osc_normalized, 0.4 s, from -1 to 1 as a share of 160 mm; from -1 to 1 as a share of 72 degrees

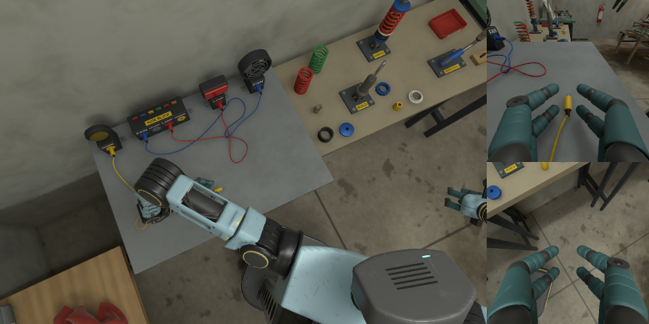R 445 -306 142, 44 12 -89, 26 -96 0, 25, tips 19 -21 131, 19 21 131, -19 21 131, -19 -21 131. L 179 449 48, 65 -65 -39, -71 -71 0, 24, tips 19 20 131, 19 -20 131, -19 -21 131, -19 21 131. Base. Camera 52 274 1127, 24 10 -97, 37 -93 0

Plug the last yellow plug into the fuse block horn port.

[0.000, 0.000, 0.000, 0.000, 0.000, 0.000, 0.54, 0.000, 0.000, 0.000, 0.000, 0.000, 0.000, 0.000, 0.000, 0.000, 0.000, 0.000, 0.000, 0.006, -0.009, -0.077, 0.000, 0.000, 0.000, 0.56, 0.000, 0.000, 0.000, 0.000, 0.000, 0.000, 0.000, 0.000, 0.000, 0.000, 0.000, 0.000, 0.000, 0.000, 0.000]
